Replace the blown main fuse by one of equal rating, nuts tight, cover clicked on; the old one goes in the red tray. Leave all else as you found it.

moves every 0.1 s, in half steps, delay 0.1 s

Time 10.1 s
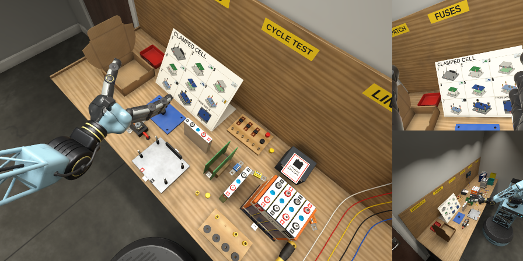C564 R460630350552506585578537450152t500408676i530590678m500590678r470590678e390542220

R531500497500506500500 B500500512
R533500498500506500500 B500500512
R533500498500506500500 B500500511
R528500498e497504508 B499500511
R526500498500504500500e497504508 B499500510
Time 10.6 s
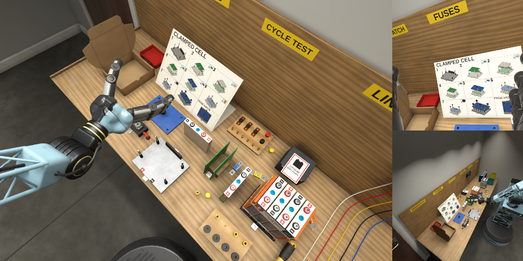C564 R461630351552506585578537449152t500408676i530590678m500590678r470590678e388542220

R524500497500504500500e500502507 B500500509
R526500498500504500500 B500500508
R523500499500504500500 B500500508
R521500498500504500500 B499500508
R518500498500504500500 B499500507
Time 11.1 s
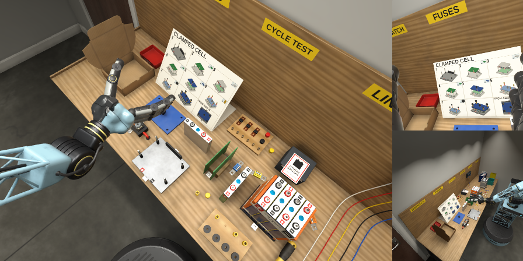C564 R462630350552506585578537449152t500408676i530590678m500590678r470590678e387543221

R518500498500504500500 B500500506
R517500497 B500500505
R514500500500502500500 B500500505
R516498499 B500500504
R513500499500502500500 B500500503
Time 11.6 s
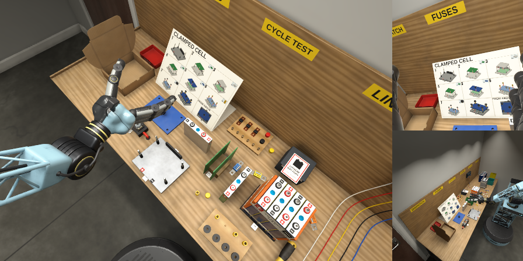C564 R462630350553506585578537449152t500408676i530590678m500590678r470590678e387543221

R510500500 B500500503
R507500500500502500500
R506500499
R506500499500502500500 B500500501
R506498499
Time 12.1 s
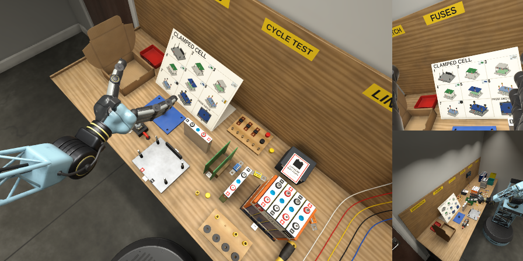C564 R464631350553506584577537448152t500408676i530590678m500590678r470590678e387543221

R503498499
R503500499
hold
hold
hold
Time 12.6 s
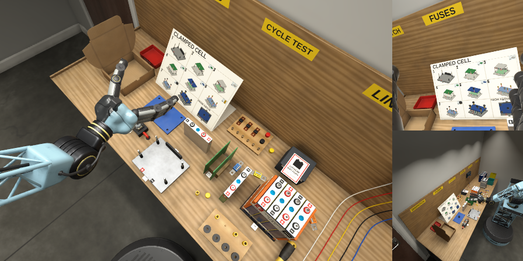C564 R464630350554506584577537448152t500408676i530590678m500590678r470590678e387543221

Ri500501500r500501500
Ri500507497r500507497
Ri500517491r500517491
Ri500524487r500524487
Ri500522487r500522487
Ri500517488r500517488
hold
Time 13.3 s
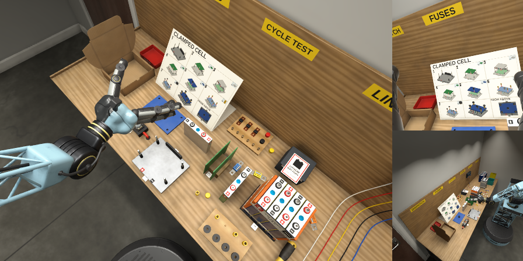C564 R464631350554506584577537448152t500407676i530616665m500590678r470616665e387543221

hold
Ri500505496r500505496
Rt500502500i500506495m500498500r500506495
R496500502501496506500t500506500m500495500
R489502505505490511500t500509500m500492500
R487506505506484516500t500510500m500490500
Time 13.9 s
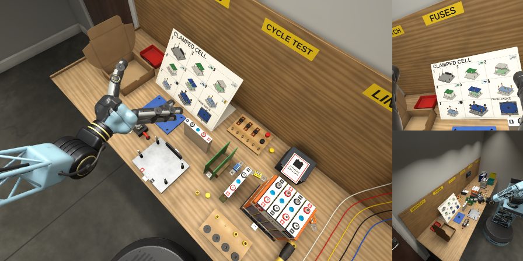C564 R463631351552507585577539450152t500411676i530623658m500586679r470623658e390542221

R480512508504480522500t500510499m500490499
R475520512500478529500t500509499m500491499
R467530516492476533500t500502501i500501499m500493502r500501499
R462542520483476532500t500517503i500498502m500471502r500498502
R460552519475478529500t500497500i500501499m500499500r500501499
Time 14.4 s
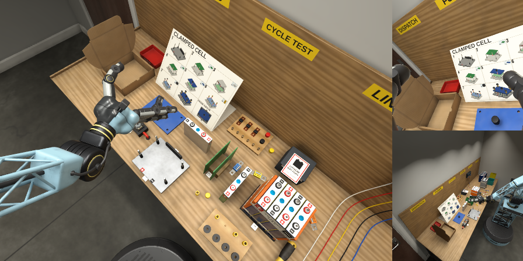C564 R456636354532518593573558464127t500422676i530623658m500572679r470623658e406537219

R459564521464482524500t500500499i500502498r500502498
R459572521459486518500t500500499i500502498m500504499r500502498
R460578519454490510500t500500499i500503497m500507499r500503497
R459586521451492505500t500501499
R458590522451496498500
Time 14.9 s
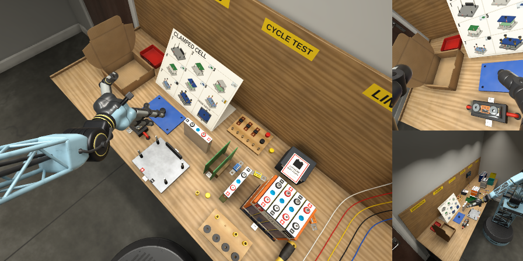C564 R445656360516552584568555453119t500426677i530622659m500568679r470622659e411538225

R460592523454500490500
R460584519464502485500
R467572516474504482500
R472562512480504479500
R475556512486506478500
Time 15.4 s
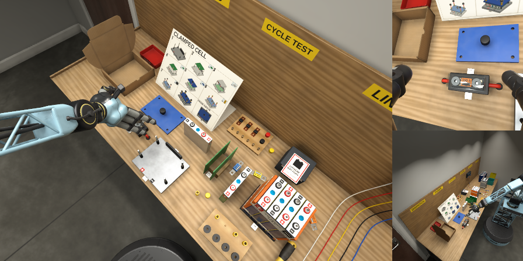C564 R435679364525575562572528437124t500426676i530622659m500572678r470622659e390551241

R477548509491508477500
R480540508497506476500
R480538508500506476500
R483534508501506477500
R484530506503506478500
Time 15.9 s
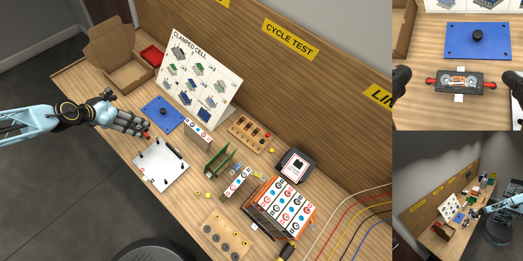C564 R430691367543571555572509431124t500426676i530622659m500573678r470622659e359574245

R488524504506506477500
R489522502506506480500
R489516502506504485500
R496508502504502491500
hold
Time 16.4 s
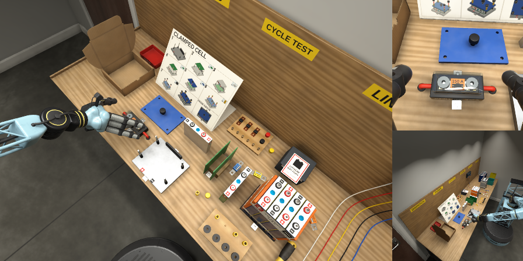C564 R427697368557561556570500429124t500426676i530622659m500573678r470622659e340596242

hold
hold
R506516502t500502500i500503497m500499500r500503497
R511536505500498500500t500504500i500502498m500497500r500502498e496528519
R515556510t500510501i500499500m500486501r500499500e494544527
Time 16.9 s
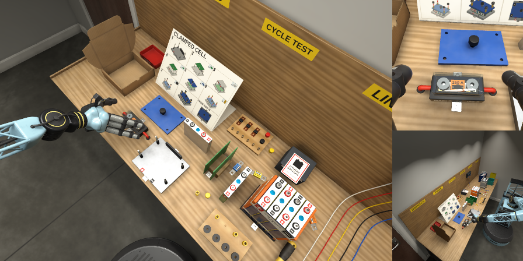C564 R428699368557560556570500428123t500426676i530622660m500572678r470622660e339599244

R518568510t500501500i500503497m500499500r500503497e493556534
R516570509t500505501i500503497m500492501r500503497e495554533
R511564505t500496499m500506499e496546527
R504550501i500505496r500505496e498534518
R500534500e499524512
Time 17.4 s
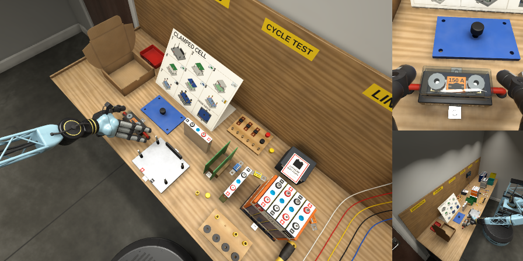C564 R431716370557560556570500429113t500430676i530619662m500566679r470619662e337612251

R498516499t500498500e499510504
R500504500i500504496r500504496e501504503
hold
hold
Rt500503500i500503497m500498500r500503497
